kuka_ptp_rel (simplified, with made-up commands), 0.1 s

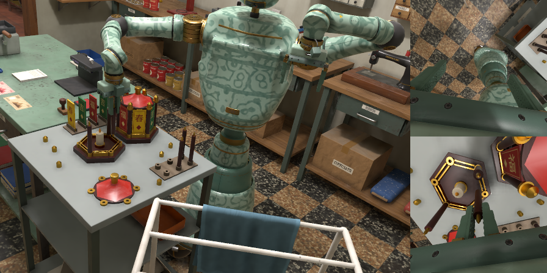R joints 85 71 -87 103 118 -102 4, 441 -394 170, 0 1 -100, -87 50 1, 14. L joints 147 54 -114 120 162 -114 99, 353 239 408, 0 0 -100, 0 -100 0, 110. Torso joints 369. Base. Camera 1612 238 852, -85 -20 -50, -30 95 13

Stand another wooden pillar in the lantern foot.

R: PTP_REL {A1 -0.69, A2 1.27, A3 0.80, A4 -3.27, A5 0.26, A6 0.21, A7 -4.68}
R: GRIP(0.4)
